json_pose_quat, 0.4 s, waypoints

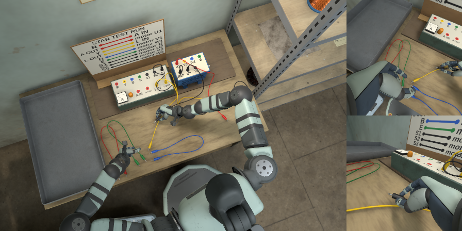R 528 -30 863, -6 61 -79, 99 11 1, 2, tips 14 29 103, 13 50 104, 6 38 53, -8 35 48. L 428 150 1010, -7 -75 -65, -56 -51 65, 18, tips 12 -18 104, 13 -61 105, 6 -36 62, -8 -34 55. Base. Camera 206 81 2268, 20 -13 -97, -54 -84 0
{"right": {"position": [0.528, -0.030, 0.863], "rotation": [0.242, -0.630, -0.705, -0.220], "gripper": 0.002, "thumb": [0.014, 0.029, 0.103], "index": [0.013, 0.050, 0.104], "middle": [0.006, 0.038, 0.053], "ring": [-0.008, 0.035, 0.048]}, "left": {"position": [0.428, 0.150, 1.010], "rotation": [0.406, 0.864, -0.283, 0.093], "gripper": 0.018, "thumb": [0.012, -0.018, 0.104], "index": [0.013, -0.061, 0.105], "middle": [0.006, -0.036, 0.062], "ring": [-0.008, -0.034, 0.055]}, "base": [0.000, 0.000, 0.000]}

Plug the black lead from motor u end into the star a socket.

{"right": {"position": [0.496, -0.028, 0.913], "rotation": [0.243, -0.629, -0.705, -0.219], "gripper": 0.000, "thumb": [0.014, 0.035, 0.102], "index": [0.014, 0.045, 0.102], "ring": [-0.008, 0.036, 0.047]}, "left": {"ring": [-0.008, -0.033, 0.055]}}
